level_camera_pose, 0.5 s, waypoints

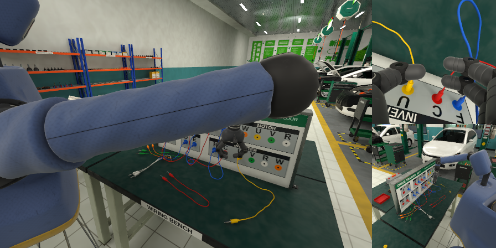R 244 471 786, 4 99 13, -98 1 18, 24, tips 0 -24 158, 15 23 160, -15 23 160. Base. Camera 642, 0 34 94, 100 -1 0
R561618447504599513402501518024t500500500i500500500m500500500 B500500500

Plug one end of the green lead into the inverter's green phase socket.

R528609442494599513411500455024t500499500m500501500
